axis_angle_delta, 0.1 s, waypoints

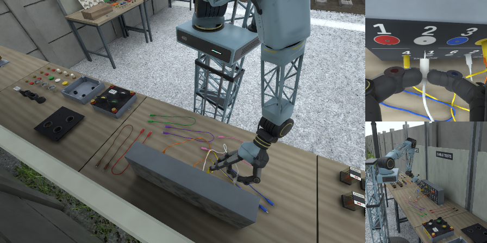R 461 519 157, 62 -1 -79, 20 -97 17, 6, tips 0 -18 159, 30 101 174, 0 11 161, -30 92 177. Camera 779 549 855, -43 -46 -78, -70 71 -3

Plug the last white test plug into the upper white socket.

position: -0.1 -0.1 0.0; gripper: 0.0; thumb: 0.0 0.9 -0.5; index: 0.0 0.5 -0.3; middle: 0.0 -1.3 -0.8; ring: 0.0 0.2 -0.1
